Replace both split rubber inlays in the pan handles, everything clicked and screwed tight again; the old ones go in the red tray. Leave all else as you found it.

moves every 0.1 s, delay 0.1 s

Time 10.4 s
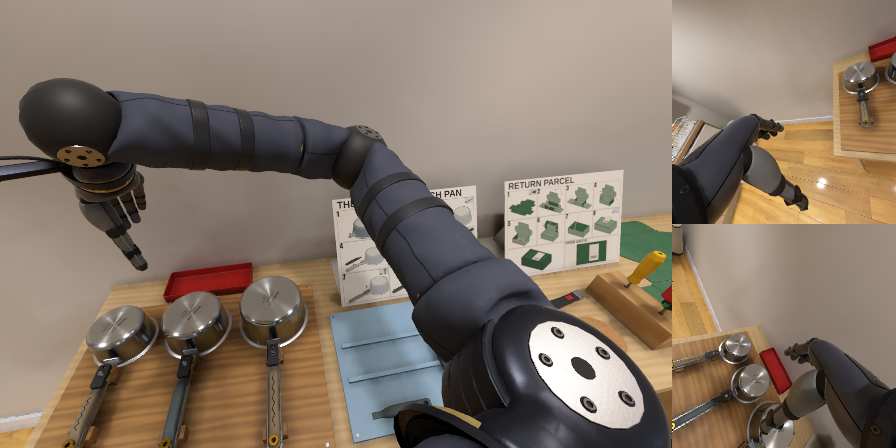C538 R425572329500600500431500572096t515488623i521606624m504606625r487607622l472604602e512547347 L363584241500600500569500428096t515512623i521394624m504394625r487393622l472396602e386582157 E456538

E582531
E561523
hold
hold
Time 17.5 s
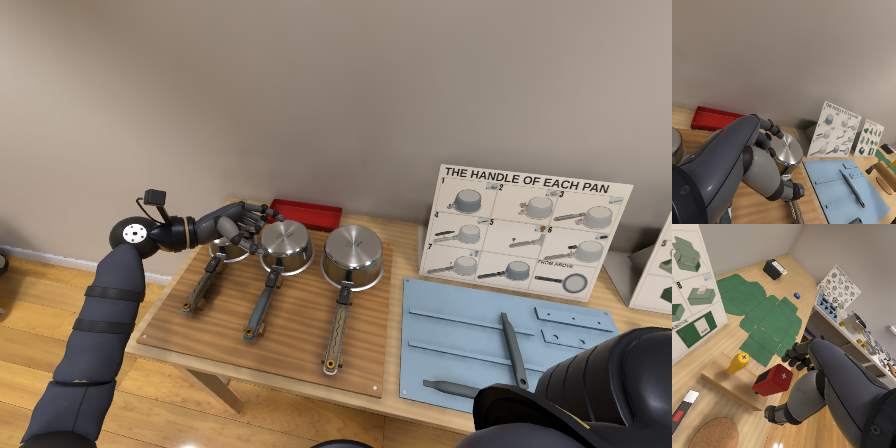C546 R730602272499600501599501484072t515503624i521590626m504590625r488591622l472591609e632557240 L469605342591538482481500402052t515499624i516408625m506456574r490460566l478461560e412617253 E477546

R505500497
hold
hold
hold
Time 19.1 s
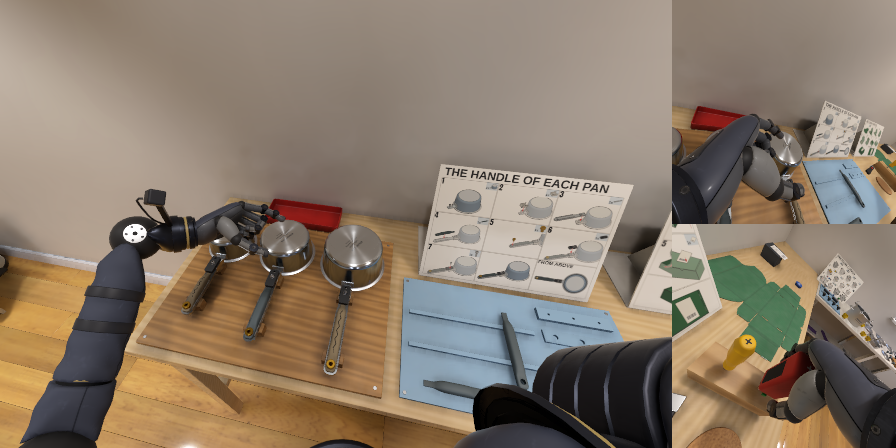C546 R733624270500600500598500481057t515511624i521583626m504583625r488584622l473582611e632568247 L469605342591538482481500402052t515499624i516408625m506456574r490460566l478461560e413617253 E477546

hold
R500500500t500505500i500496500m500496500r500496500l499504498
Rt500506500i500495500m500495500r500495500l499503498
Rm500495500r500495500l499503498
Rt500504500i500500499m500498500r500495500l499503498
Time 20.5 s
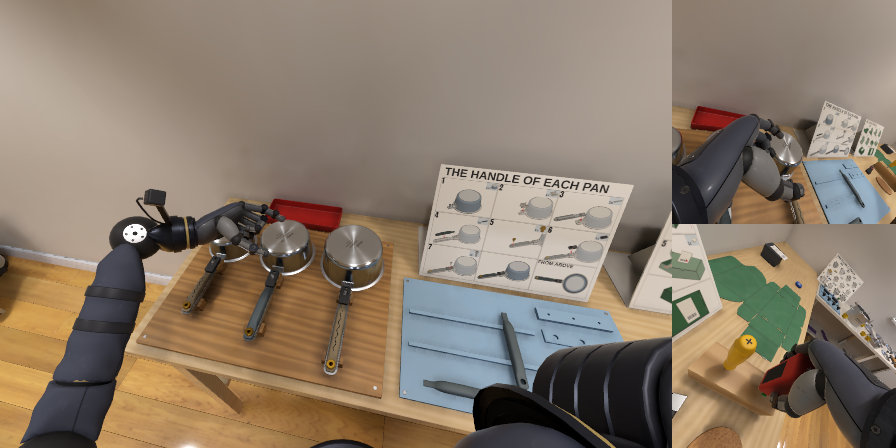C546 R732624270500600500598500480042t516524624i521580626m504580625r487577622l472590609e633568247 L469605342591537482481500402052t515499624i516408625m506456574r490460566l478461560e413617253 E477546

Rt499502500
hold
Rt500504499i500497499m500498499r500499500
Rt502518495i500489499m500494499r500497499
Rt503531488i500482497m500490498r500495499l500499500
Rt504535485i499480496m500489497r500494499
Rt503535486i499479496m500488498l500498500
Rt503534486m500488497l500498501
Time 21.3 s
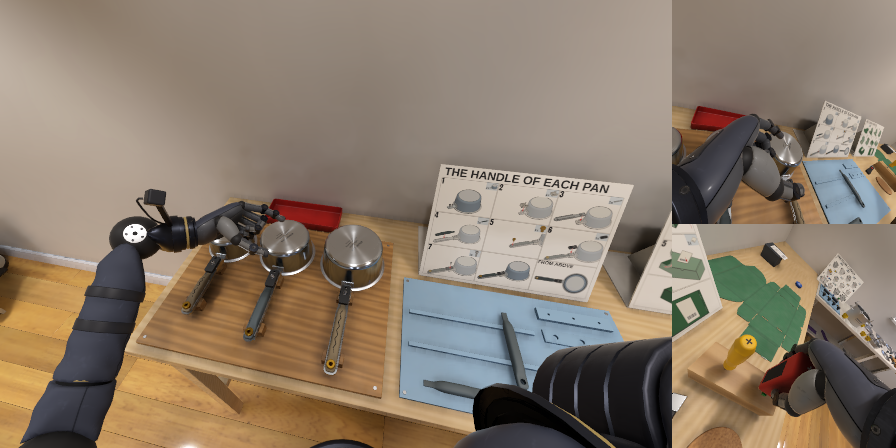C546 R732624270500600500598500480036t516528623i521579625m504579625r487575621l472589609e632568247 L469605342591538482481500402052t515499624i516408625m506456574r490460566l478461560e413617253 E477546

Rr501495499l500497501
hold
R500497500r501495499l501500500
R500486500
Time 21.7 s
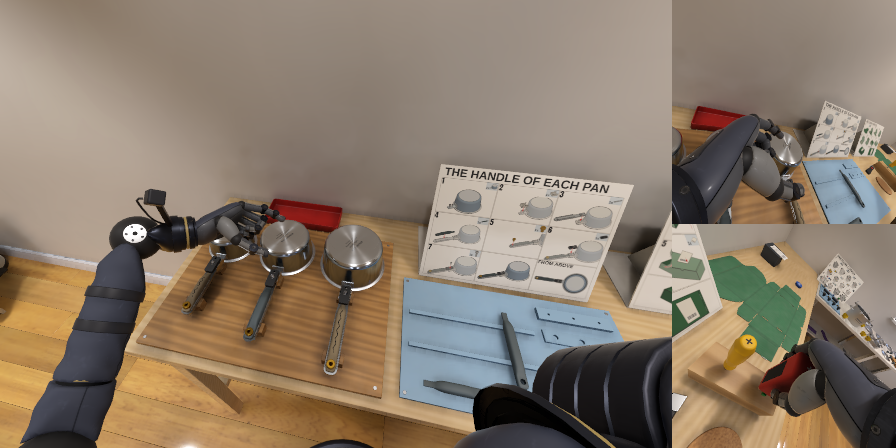C546 R732624270500600500598500480036t516527624i521578625m504578625r487575621l472586610e632568247 L469605342591537482481500402052t515499624i516408625m506456574r490460566l478461560e413617253 E477546

R500472500
R499458499
R496450501t502534485l500501500
R484456510500497500500
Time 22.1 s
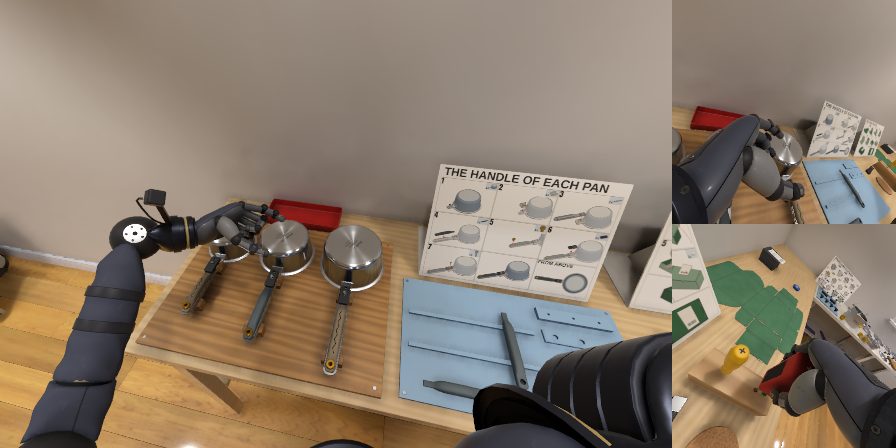C546 R732614270500600500598500480036t516527624i521578625m504578625r487574621l473587610e632563245 L469605342591538482481500402052t515499624i516408625m506456574r490460566l478461560e412617253 E477546

R470469519500494500500e494484465
R461480524500492500500
R456486527500491500500
R454488529500490500500
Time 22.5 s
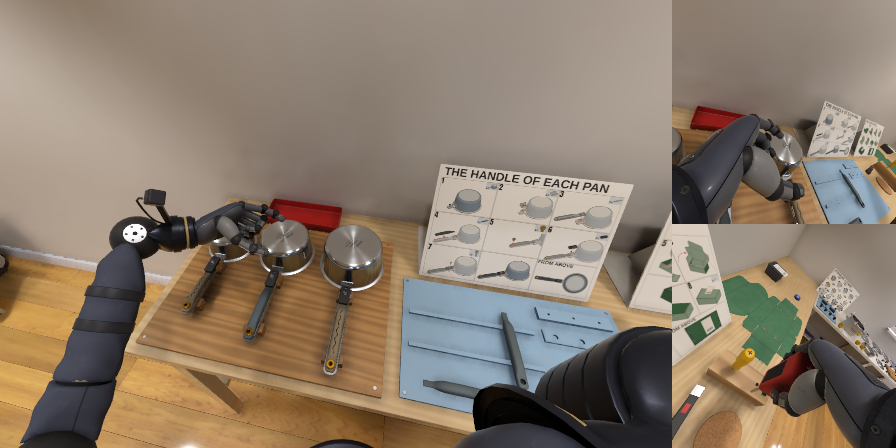C546 R722600277500600499599499488036t516528624i521578625m504578625r487574621l473587610e631556233 L469605342591537482480500402052t515499624i516408625m506456574r490460566l478461560e412617253 E477546

R454489530500490501500t501534485i500478495
R454488530500491501500
R454488530500491501500
R454488529501490501500
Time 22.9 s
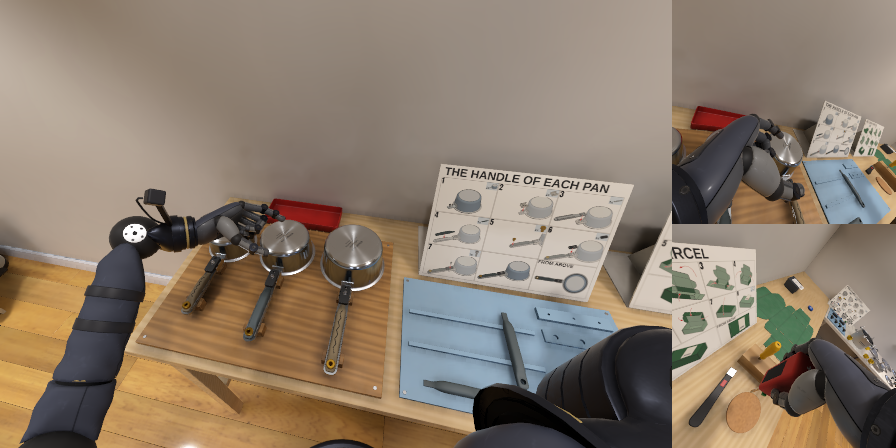C546 R703595289501600499600499501036t516527624i521578625m504578625r487574621l473587610e628554225 L469605342591538482480500402052t515499624i516408625m506456574r490460566l478461560e412617253 E477546

R455488529501490501500
R455488530500490501500
R454489530500490501500
R454488530500491500500
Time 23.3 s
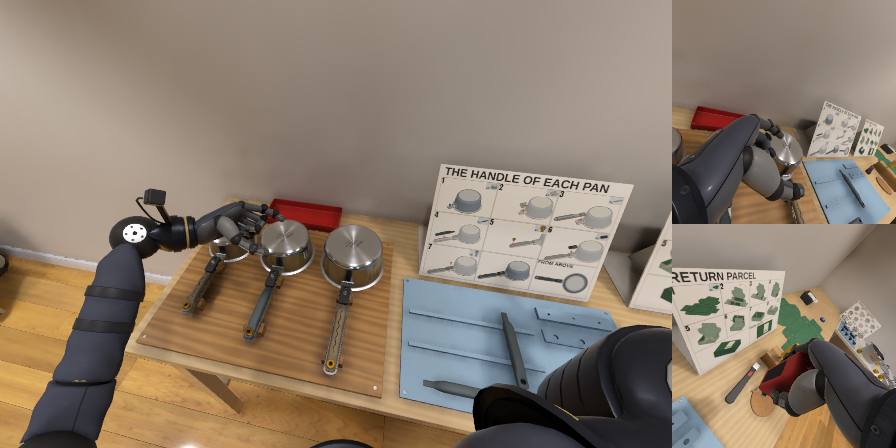C546 R684590302501600499599499516036t516527624i521578625m504578625r487575621l473587610e628552224 L469605342591538482480500402052t515499624i516408625m506456574r490460566l478461560e413617253 E477546

R455488530500491500500t500534485e504498511
R455487530500490501500e505499514
R454488530500490501500e506500517
R455488529500491501500
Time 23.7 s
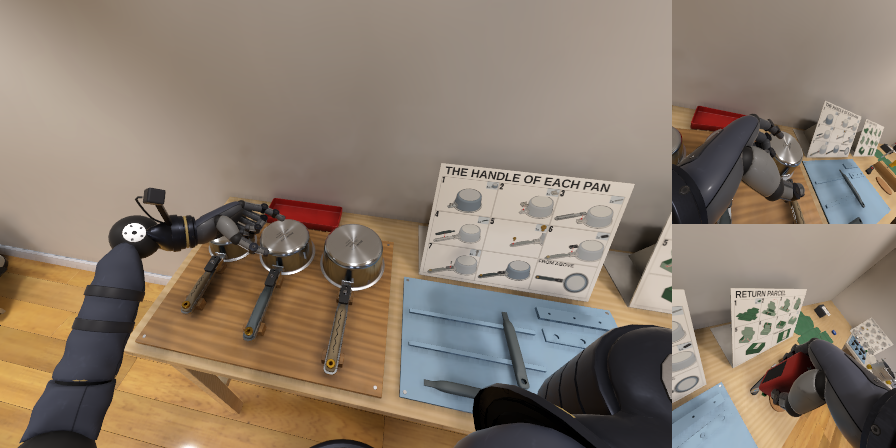C546 R664585314501600499596499529036t515527624i521578625m504578625r487575621l473587610e629550228 L469605342591537482481500402052t515499624i516408625m506456574r490460566l478461560e412617254 E477546

R455488529500491500500
R455488529500490500500
R454487530500490501500
R455487529500491501500
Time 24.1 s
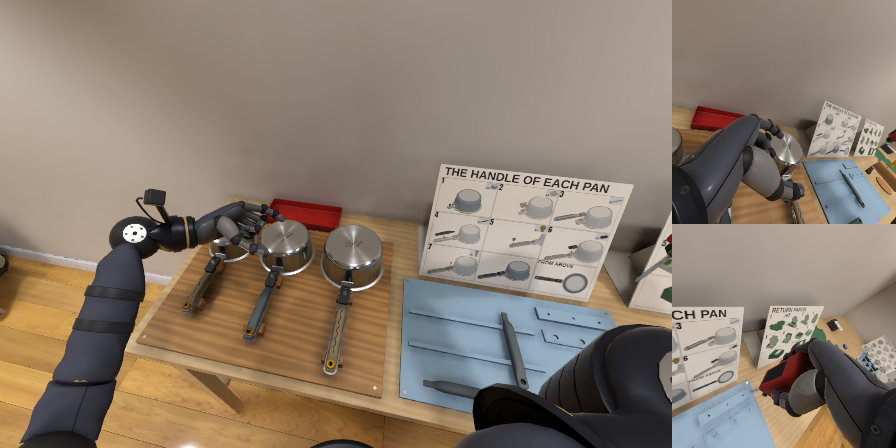C546 R645581327501600499591499542036t515527624i521578625m504578625r487575621l473587610e632549238 L469605342591538482481500402052t515499624i516408625m506456574r490460566l478461560e413617253 E477546

R455488529500491500500e504501538
R455488529500490500500e503504540
R455488529500490500500
R455487529500491500500
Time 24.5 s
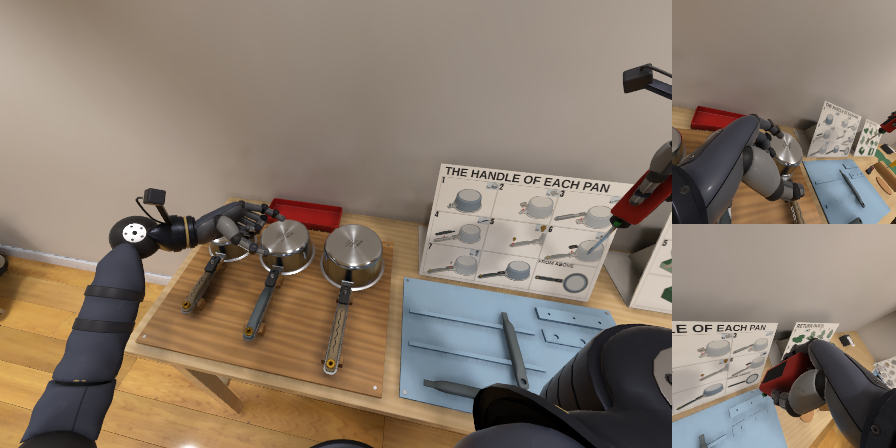C546 R626576339501600499584500555036t514527624i521578625m504578625r487575621l473587610e633549253 L469605342591537482481500402052t515499624i516408625m506456574r490460566l478461560e413617253 E477546

R454488529500491500500
R454488529500491501500
R455488529500490501500
R455489528500490500500
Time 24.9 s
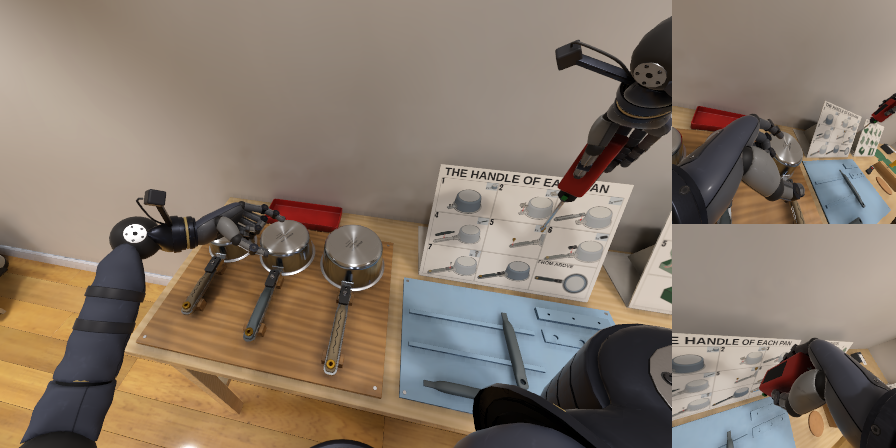C546 R607571352500600499576500565036t514527624i521578625m504578625r487575621l473587610e631551274 L469605342591538482481500402052t515499624i516408625m506456574r490460566l478461560e413617253 E477546

R454490527500490500500
R451494521500490500500
R448500513501490500500t502534486i499479496m501488497
R448508501501490500500
